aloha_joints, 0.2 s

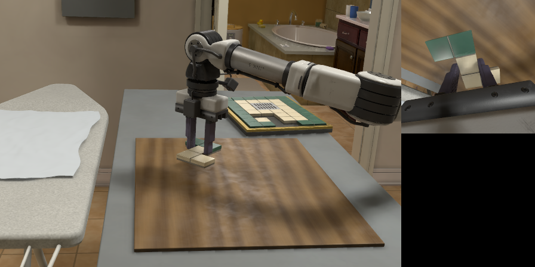R joints -32 98 83 78 83 98 95, 830 -74 81, 1 0 -100, -62 78 -1, 38. Torso joints 571. Base. Camera 1121 1035 495, -24 -92 -32, -97 24 4
[-0.566, 1.716, 1.449, 1.364, 1.456, 1.713, 1.653, 0.34, 0.571, 0.000, 0.000, 0.000]

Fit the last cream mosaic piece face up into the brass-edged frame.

[-0.559, 1.716, 1.437, 1.448, 1.440, 1.721, 1.717, 0.23, 0.571, 0.000, 0.000, 0.000]
